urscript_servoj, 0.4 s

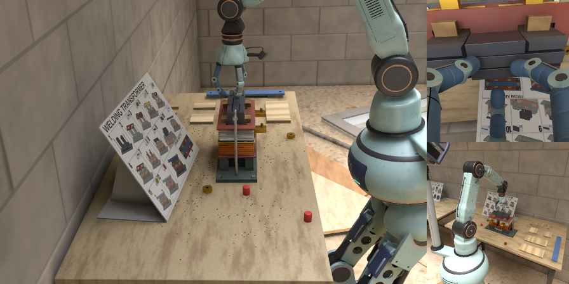R joints 15 11 107 6 55 -66, 427 -103 219, 3 5 -100, 68 73 5, 38, tips 0 -31 149, 21 12 147, -22 13 147. Torso joints 288. Base. Camera 632 1452 802, -8 -90 -43, -99 11 -4
servoj([0.2681, 0.1846, 1.8597, 0.1017, 0.9683, -1.1475])
rq_move(186)
set_thumb([0.000, -0.031, 0.149])
set_index([0.021, 0.012, 0.147])
set_middle([-0.022, 0.013, 0.147])
set_torso([0.288])
set_base([0.000, 0.000, 0.0000])

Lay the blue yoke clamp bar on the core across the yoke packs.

servoj([0.2700, 0.1747, 1.8512, 0.1027, 0.9866, -1.1477])
rq_move(193)
set_thumb([0.000, -0.026, 0.147])
set_base([0.000, 0.000, 0.0001])
